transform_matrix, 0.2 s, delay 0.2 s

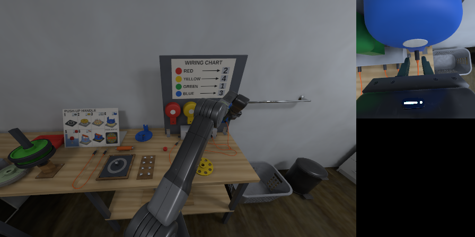R 522 -651 993, 48 -14 -87, -29 -96 0, 32. Base. Camera -84 -34 1484, 80 -29 -53, -34 -94 0
matrix: 0.830 -0.288 0.478 0.522 -0.250 -0.958 -0.143 -0.651 0.499 -0.001 -0.867 0.993; gripper: 0.032
base: 0.000 0.000 0.000

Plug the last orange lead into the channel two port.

matrix: 0.830 -0.292 0.475 0.526 -0.253 -0.957 -0.144 -0.548 0.496 0.000 -0.868 1.013
